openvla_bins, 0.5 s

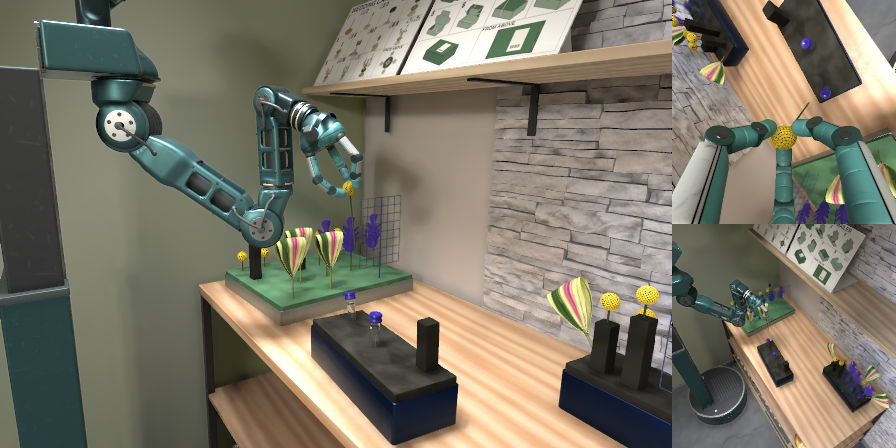R 26 -76 934, 48 88 7, -67 32 67, 20, tips 0 -18 152, 16 9 151, -16 9 151. Base. Camera 489, 1 -98 -21

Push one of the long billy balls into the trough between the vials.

126 207 79 143 158 155 9 128 128 128 128 128 128 128 128 128 128 128 128
